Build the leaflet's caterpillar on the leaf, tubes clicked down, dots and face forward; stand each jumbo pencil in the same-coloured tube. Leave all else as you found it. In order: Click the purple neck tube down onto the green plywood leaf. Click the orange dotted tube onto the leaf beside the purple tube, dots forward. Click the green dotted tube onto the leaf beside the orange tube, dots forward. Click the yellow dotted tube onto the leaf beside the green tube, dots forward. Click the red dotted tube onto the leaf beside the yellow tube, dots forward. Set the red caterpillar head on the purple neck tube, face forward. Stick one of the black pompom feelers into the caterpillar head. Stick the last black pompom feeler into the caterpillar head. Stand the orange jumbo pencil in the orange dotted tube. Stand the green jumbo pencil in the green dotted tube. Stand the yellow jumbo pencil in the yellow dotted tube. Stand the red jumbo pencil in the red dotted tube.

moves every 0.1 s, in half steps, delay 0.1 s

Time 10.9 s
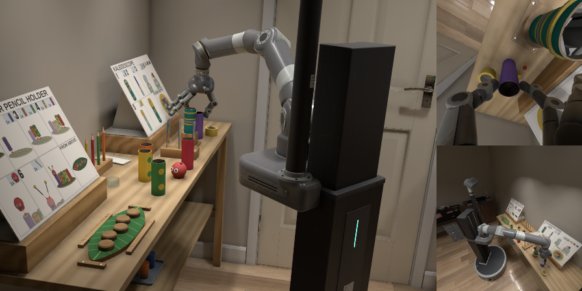C517 R482629770495598517403499474041t500467676i530625657m500531678r470625657e548546683

Rt500508497i500493506m500487496r500494505
Rt500511497m500483495r500493506
Ri500493506r500492506
R500494500i500492506r500492506
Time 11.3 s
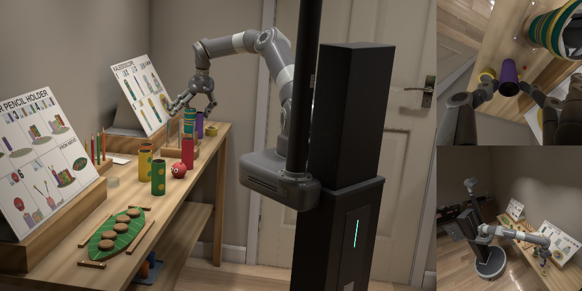C517 R482629770495598517403499474038t500468675i530619662m500529677r470619661e548546683

R500488500i500492506r500492506
R500474500i500492506r500492505
R500462500i500492505r500492505
R502444499500498500500r500492505
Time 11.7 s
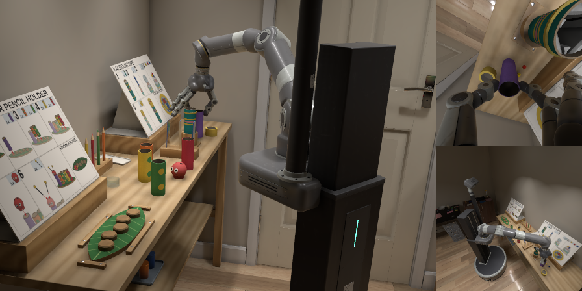C517 R482625770495598517403499474038t500468675i530611668m500529677r470610668e547544682

R504424498500496500500i500497502r500492505
R509406491500496500500i500496502r500492505
R515394481500494500500e512460479
R521396461499492498500i500497501r500496502
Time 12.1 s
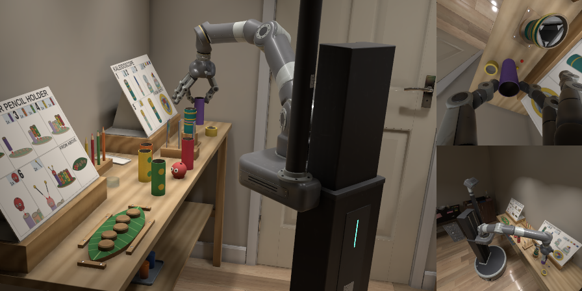C517 R484607769494598517404499471038t500468675i530604672m500529677r470601674e548537677

R522406436497492499500i500497501
R515424412498490501500i500496502
R509444397500490500500i500495502r500499500
R503460389499490498500i500495502r500499500
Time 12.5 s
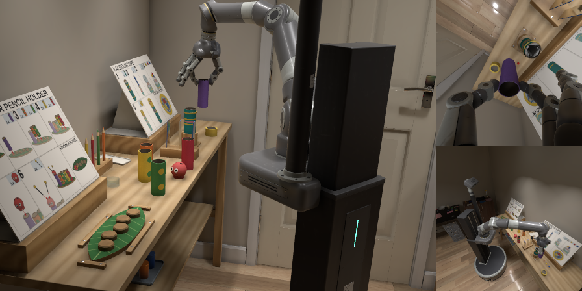C517 R488588753492598517407499464038t500468675i530600674m500529677r470598675e558519664

R496472384497490499500e536438429
R491482382497490499500i500498501r500498501
R489488383497488499500
R483492381497488499500
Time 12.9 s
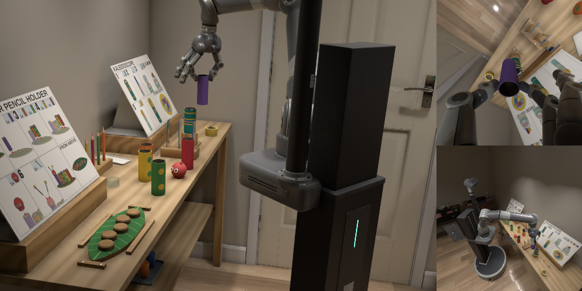C517 R487582728492598517410499457038t500468675i530595676m500529677r470596676e564506647

R483496379497488499500
R483500379497488499500
R479502381498488501500
R479502390498488501500
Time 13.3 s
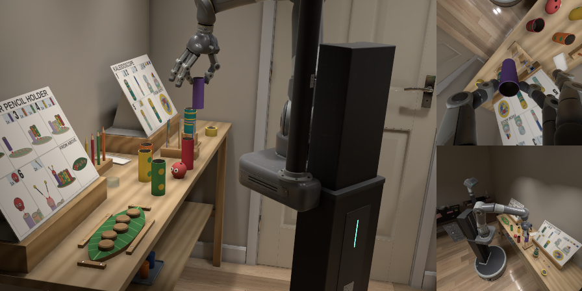C517 R483581702490598516414500449038t500468675i530595676m500529677r470595677e564496626

R481504398497488499500
R482506404496490500500
R482508409497490499500
R482506409497490499500e462498396
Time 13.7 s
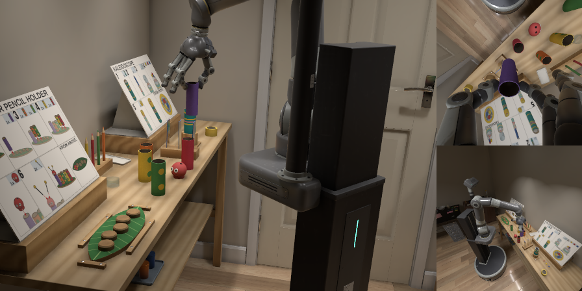C517 R479582679489598514419499442038t500468675i530595676m500529677r470595677e557493602

R479506403498488501500e475504401
R479508394498486501500e485510402
R478510393498488501500e492512412
R478510402499490498500e507510438
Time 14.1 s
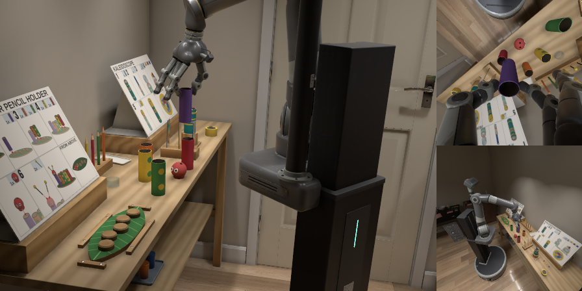C517 R474584657488598513425499434038t500468675i530595676m500529677r470595677e553495580

R481510411499490498500e521506465
R480510414498490501500e526502476
R478510410498488501500e529500486
R477512404497488499500e530500494
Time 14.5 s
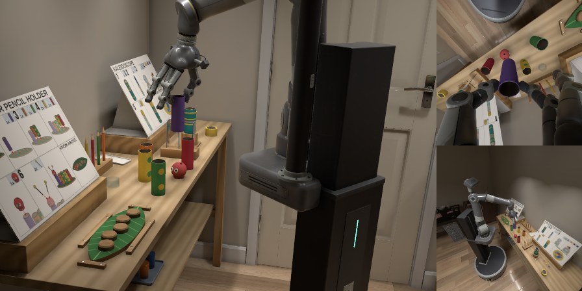C517 R469586636487598512430499429038t500468675i530595676m500529677r470595677e558496572

R476514398497488499500e528498502
R474516393498488501500e526496512
R472516389498488501500e523490533
R474518388498488501500e512488556
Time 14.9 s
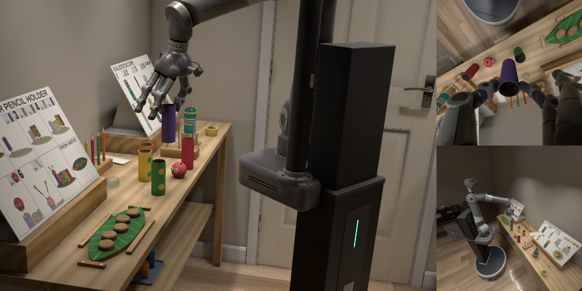C517 R464590613486598511437499423038t500468675i530595676m500529677r470595677e564495575

R472518389498486501500e497488566
R472518389498486501500
R473518395500488500500
R474518403500490500500
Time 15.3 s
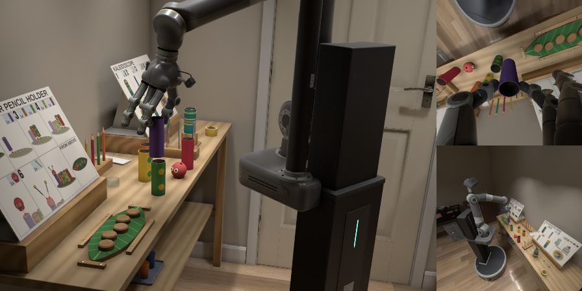C517 R458594588485598509445500417038t500468675i530595676m500529677r470595677e560493589

R476518411498490501500
R478518419496492502500
R478518419498492501500
R480518419498492501500
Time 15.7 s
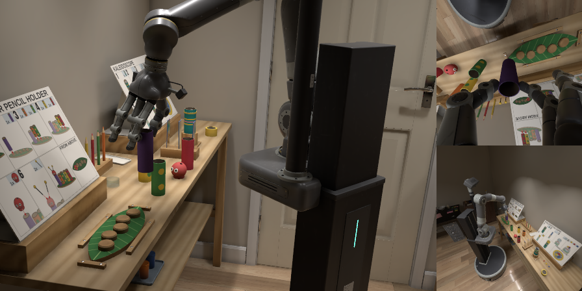C517 R453598569485598508450499413038t500468675i530595676m500529677r470595677e543495607

R480520419498492501500
R478520415498492501500
R475524405498490501500
R474528399498490501500
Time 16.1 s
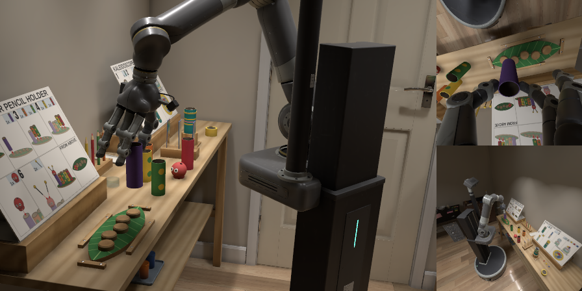C517 R448602550485599507455499410038t500468675i530595676m500529677r470595677e524502608

R473532395498492501500
R474536397499492503500
R476540407499492503500
R482542422498492501500
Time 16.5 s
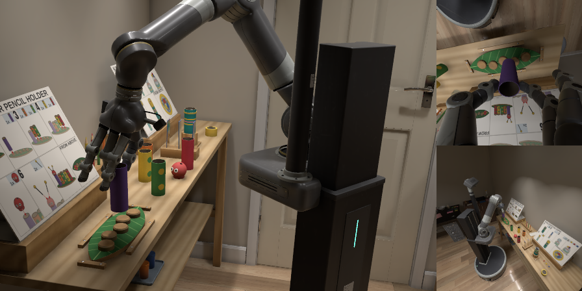C517 R442610527484599506461500408038t500468675i530595676m500529677r470595677e507512597

R487542446
R491534469
R496516488
hold
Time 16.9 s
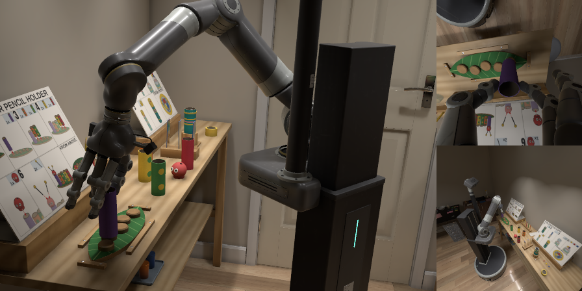C517 R440619516485599506463500407038t500468675i530595676m500529677r470595677e500518591

hold
R501500502
hold
R500504500
